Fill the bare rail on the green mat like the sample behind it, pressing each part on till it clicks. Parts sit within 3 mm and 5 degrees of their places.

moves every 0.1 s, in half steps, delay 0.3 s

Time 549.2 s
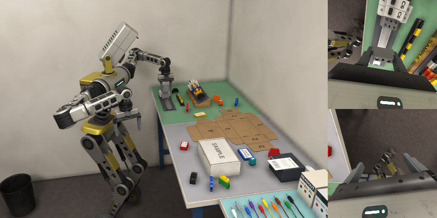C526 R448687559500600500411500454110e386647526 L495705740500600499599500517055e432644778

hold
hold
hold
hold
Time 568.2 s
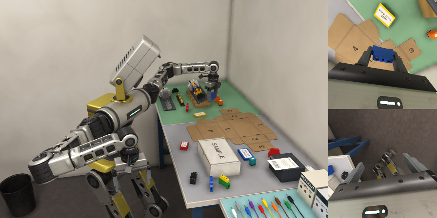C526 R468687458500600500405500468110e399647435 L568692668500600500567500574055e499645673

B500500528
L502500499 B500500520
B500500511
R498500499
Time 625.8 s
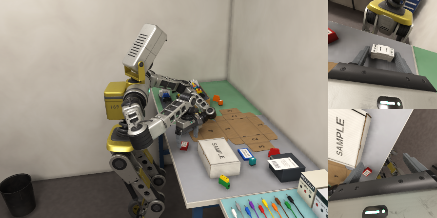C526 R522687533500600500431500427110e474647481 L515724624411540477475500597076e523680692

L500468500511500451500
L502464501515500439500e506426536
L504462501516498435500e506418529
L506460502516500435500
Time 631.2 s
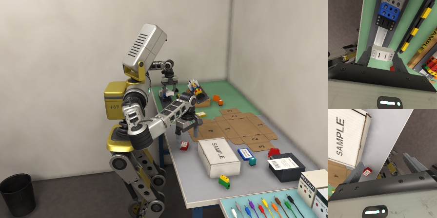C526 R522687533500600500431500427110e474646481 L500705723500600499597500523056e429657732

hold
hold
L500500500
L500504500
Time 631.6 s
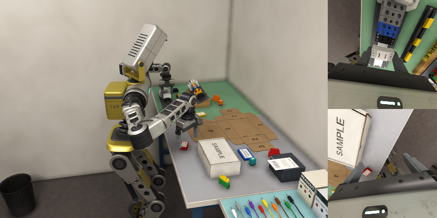C526 R522687533500600500431500427110e474647481 L496712729500600500599500517056e424657730

L501522498501500498500
L503538500503502500500
L500546503503502500500
L499544504
L499534502
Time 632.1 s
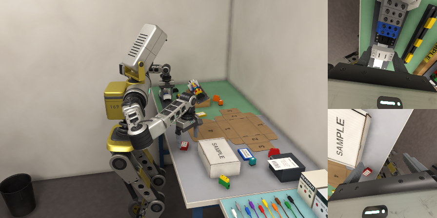C526 R522687533500600500431500427110e474647481 L497717729500600501599500517056e425657730

L500526500e502504501
L500528497e504510501
L500538497
hold
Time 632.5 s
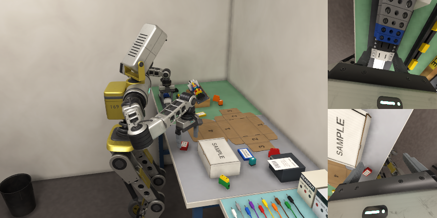C526 R522687533500600500431500427110e474646481 L497723730500600502599499516056e425656731

hold
hold
hold
L498518499
L498500499
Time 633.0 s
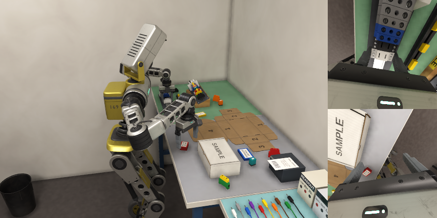C526 R522688532500600500431500427110e474647481 L497723730500600503599499516056e426657731

L498496499
hold
hold
hold
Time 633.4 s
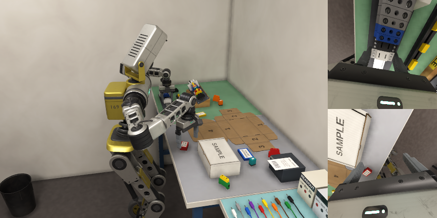C526 R522687533500600500431500427110e474647481 L497723730500600502599499516056e425657731

L498496499500500500514
hold
hold
hold
L502494501
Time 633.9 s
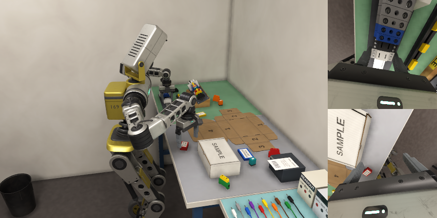C526 R522687533500600500431500427110e474647481 L497723730500600502599499517064e425657731

L502462501
L506428499500500500494e496504499
L518406499e519502509
L537400500e545496520
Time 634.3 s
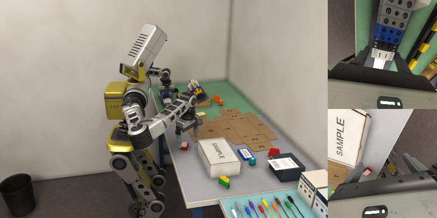C526 R522687533500600500431500427110e474647481 L497721730500600502599499517070e425656730

L567416499499506502500e578490532
L592440500500514500500e607486533
L604468499500536500500
L609486500500556500500
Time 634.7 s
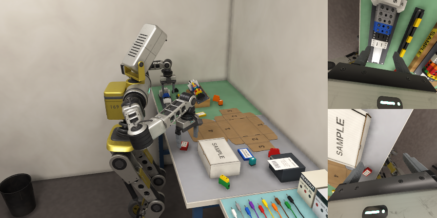C526 R522687533500600500431500427110e474646481 L503700730501600502599499516064e434656735

L613496498500554500500
L617502499501546498500
L620502501501540498500
L620502501501538498500
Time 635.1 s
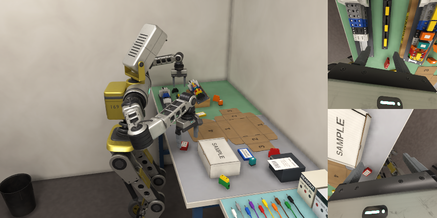C526 R522687533500600500431500427110e474647481 L522694731500600502600500491064e452653739

L622502500501540498500e608482467
L619502500501540498500
L616500500501542498500
L610506501501544498500
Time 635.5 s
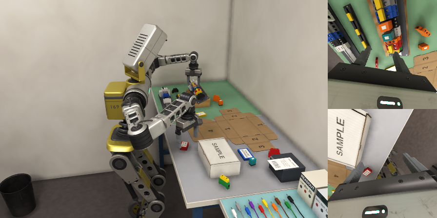C526 R522687533500600500431500427110e474647481 L552694731501600501590500456064e483648735

L596514501501536498500
L582524500502524497500
L563538502502516497500
L539552504
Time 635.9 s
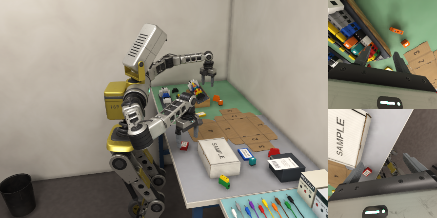C526 R522687533500600500431500427110e474647481 L577694731501600500571500430064e507647722

L519550504
L506526505
L503506502
hold
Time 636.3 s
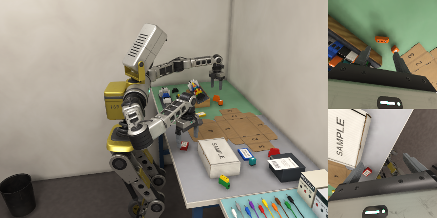C526 R522687533500600500431500427110e474647481 L588702731502600501564499423064e517649713

hold
L498526503500488500514
L494554505499476502500
L495570504499482502500
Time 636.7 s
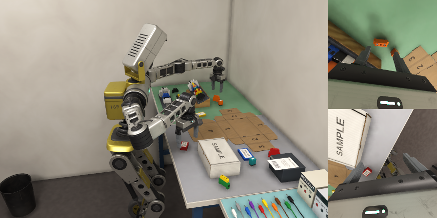C526 R522687533500600500431500427110e474647481 L589705732503600501564499423064e518651711

L497574500500492500500
L500564500
L502548501
L500526500
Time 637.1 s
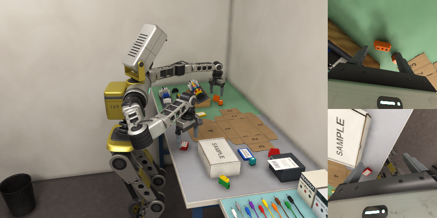C526 R522687533500600500431500427110e474647481 L588715732502600501573499431078e518656711

hold
hold
L502498501500500500460
L502500501500500500460
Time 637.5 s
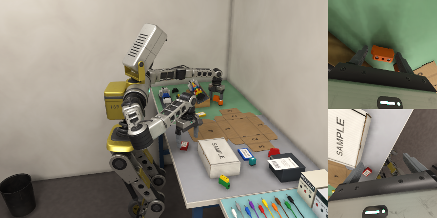C526 R522687533500600500431500427110e474647481 L588726732502600501573499432078e519661709

L500500500500500500460
L499500502500500500490
L499500502500500500490
L500500500500500500490
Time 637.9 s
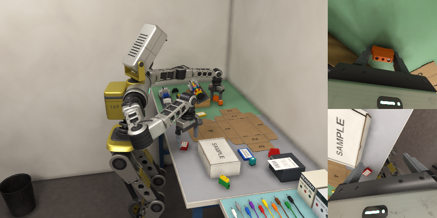C526 R522687533500600500431500427110e474647481 L588726732502600501573499432055e519661708

hold
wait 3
L501458498
L498416499e486452527
L488390499
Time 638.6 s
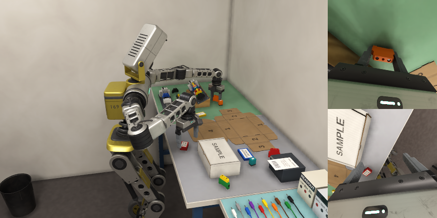C526 R522687533500600500431500427110e474647481 L588726733502600501573499432055e519661709

L475386497
L454404496499496502500
L432426495499494502500
L415450495500482500500
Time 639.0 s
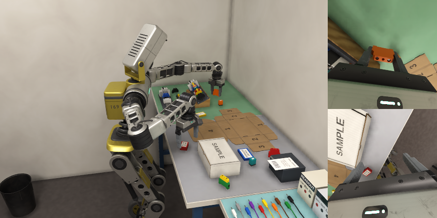C526 R522687533500600500431500427110e474647481 L587710732502600501573499432055e516653714

L397474492499460502500
L385490491499450502500
L378496490499454502500
L374500490499460502500
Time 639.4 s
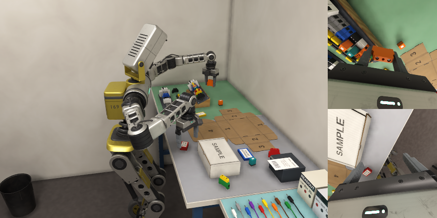C526 R522687533500600500431500427110e474647481 L570692731502600502581499441055e494647731

L371500490497462500500
L371502490497462500500
Re501500498 L371502490498464503500e385520505
L372502489498460503500
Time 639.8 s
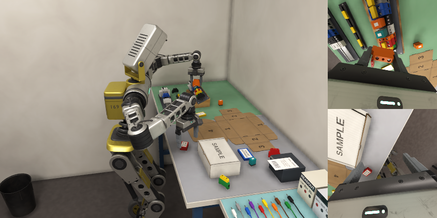C526 R522687533500600500431500427110e474647481 L547691728502600503595499467055e476649738

L377508489499454502500
L387526492499458502500
L411562492499476502500e399500469
L441588496e427492471
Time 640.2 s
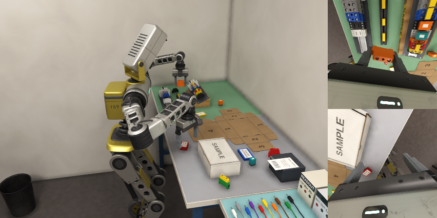C526 R522687533500600500431500427110e474647481 L518692725501600502600499496055e449654739

L473588500e462494485
L494566501e491498496
L500532500
L500508500
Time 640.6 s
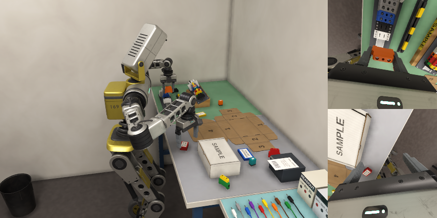C526 R522687533500600500431500427110e474647481 L498706723500600502599500516055e426655731

hold
hold
hold
hold
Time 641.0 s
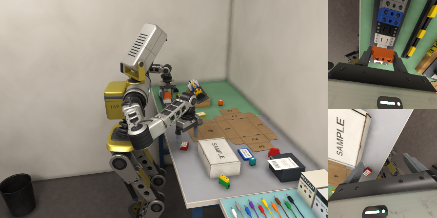C526 R522687533500600500431500427110e474646481 L498713723500600502599499516055e426655731

L500498500
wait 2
Re502510501 L500520500e503510500
L500540500e504512501
L500544503
L499540504
L499534502
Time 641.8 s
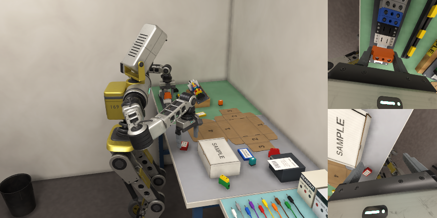C526 R522687533500600500431500427110e474647481 L498714723500600502599499516055e426655731

L500524500
L500522500
L500530500
L499532502
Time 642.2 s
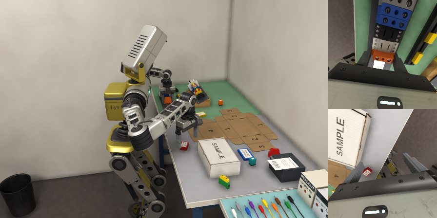C526 R522687533500600500431500427110e474647481 L498723724500600502599499516055e427655732

hold
hold
hold
L499514502
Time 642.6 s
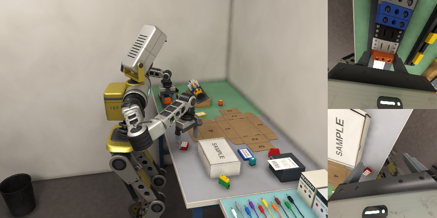C526 R522687532500600500431500427110e474647481 L498723724500600502599499516055e428655732

L499498502e495508496
L499496502500500500500
hold
hold
hold
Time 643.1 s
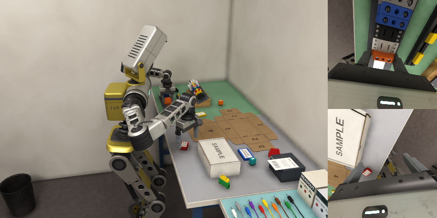C526 R522688533500600500431500427110e474648481 L498723724500600502599500516055e427656732

L499494502500500500514
hold
hold
hold
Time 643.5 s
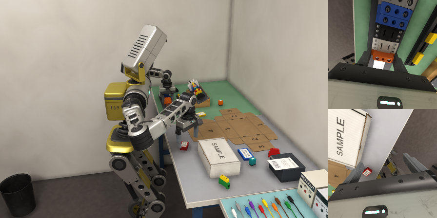C526 R522687533500600500431500427110e474648481 L498723724500600502599499516055e427656732

L501480498
L501442498
L500408500e497502498
L502390501e506508502
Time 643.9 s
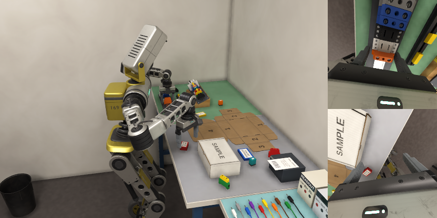C526 R522687533500600500431500427110e474647481 L498722724500600502599500516069e427656732

L507382500499500502481e522490511
Re500502500 L520382497e539460518
L545394493e563444522
L576416491e594452527
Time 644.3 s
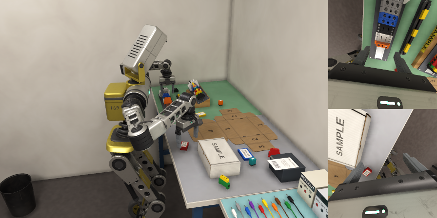C526 R522687533500600500431500427110e474648481 L498701724501600502599499516069e426656731

L603446488497498500500e623478525
L618474487497496500500
L622492485500494500500
L624500486500496500500
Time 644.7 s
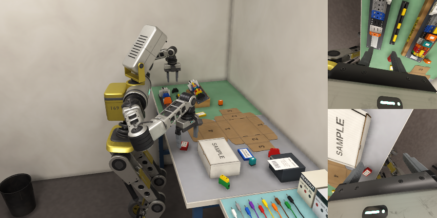C526 R522687533500600500431500427110e474648481 L510680723500600502599500516050e440647736

L624502486500496500500e633528478
Re497496500 L625502485e619510466
L625502485501496498500e612496458
Re499500502 L624502486e604480449
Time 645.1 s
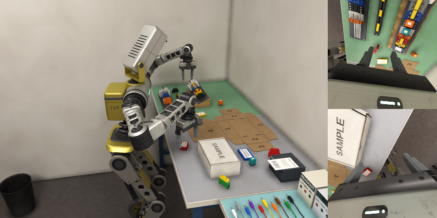C526 R522687533500600500431500427110e474648481 L540678720499600500598501520050e478653737

L621502487501498498500e598468440
L617498489501496498500e591470430
L609506490
L590520492502498497500
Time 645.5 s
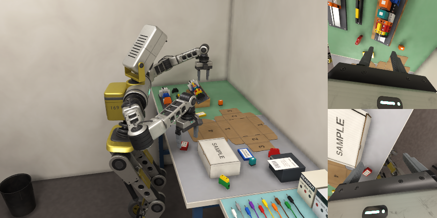C526 R522687533500600500431500427110e474647481 L564678718499600500598501521050e496651730

L575532493502498497500
L562546496501498498500
L541578498
L522604501
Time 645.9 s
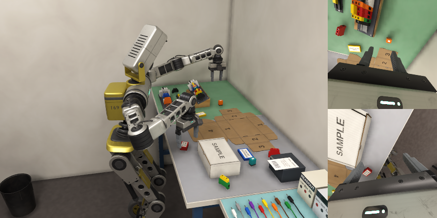C526 R522687533500600500431500427110e474647481 L587682716499600499597501524050e519646710

L509598504
L502570501
L500534500
hold
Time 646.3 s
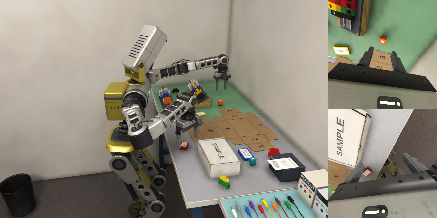C526 R522687533500600500431500427110e474647481 L593701716499600500597501524050e523653704

hold
L500524500
L499548502
L499562502
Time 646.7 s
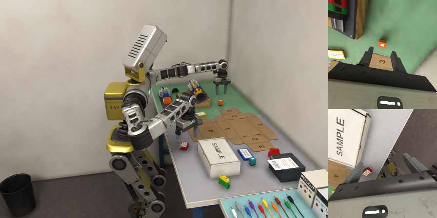C526 R522687533500600500431500427110e474647481 L593705716500600500597500524050e522656705

L500564500
L500556500
L500542500
L500522500
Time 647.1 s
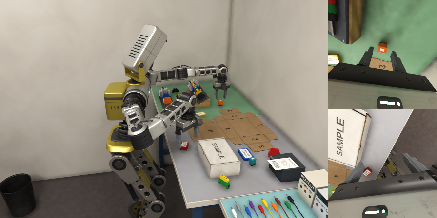C526 R522687533500600500431500427110e474647481 L593718716500600500597500524050e522662704

hold
L500500500
L500500500500500500460
L500500500500500500460
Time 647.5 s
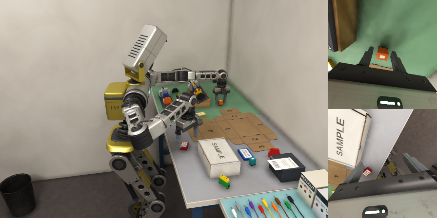C526 R522687533500600500431500427110e474647481 L593723716500600500597500524050e522664703

L500500500500500500460
L500500500500500500490
L500500500500500500490
L500500500500500500490
hold
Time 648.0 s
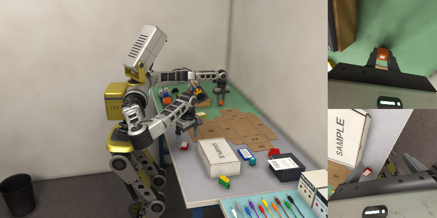C526 R522687533500600500431500427110e474647481 L593723716500600500597500524027e522664703

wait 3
L500462500
L500422500e493460517
L493396502
L481390506
L456398510
L431416517500500500500
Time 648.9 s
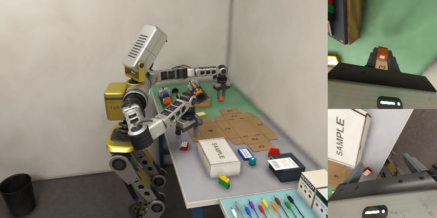C526 R522687533500600500431500427110e474647481 L593709716500600500597500524027e521657707

L406444523500502500500
L391470527499504502500
L386490528499504502500e395502577
L383500528
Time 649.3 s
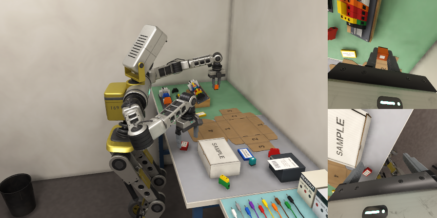C526 R522687533500600500431500427110e474647481 L578690719501600501597499523027e508653721

L381502527499502502500
L383500528499504502500
L383500528
L383502528499502502500
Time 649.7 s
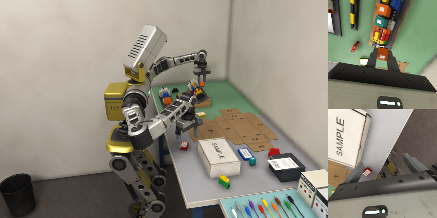C526 R522687533500600500431500427110e474647481 L556689724501600501598499521027e490653733

L384502527497504500500
L384500527
L384502530499504502500e382490486
L387508529
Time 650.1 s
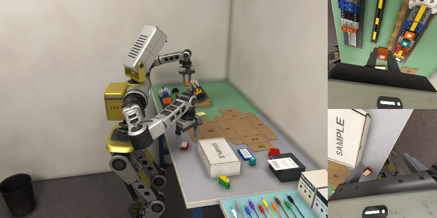C526 R522687533500600500431500427110e474647481 L530689730501600501598499519027e463651739

L400534526
L419560520
L452570512500502500500
L482564504e480504490
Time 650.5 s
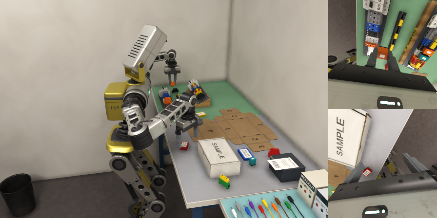C526 R522687533500600500431500427110e474647481 L505691735501600500599499517027e436648735

L496538502e498508499
hold
hold
hold
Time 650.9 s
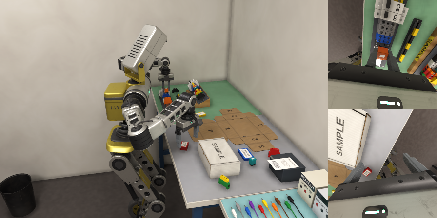C526 R522687533500600500431500427110e474647481 L496705737500600500599500516027e423648730

L501514498502500501500
L500530497
L500532497
L500526500
L500520500
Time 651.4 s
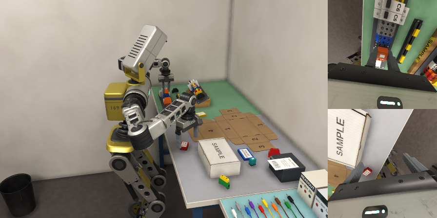C526 R522687533500600500431500427110e474647481 L496708737500600500599500516027e424648730

L500516500
L500512500
hold
hold
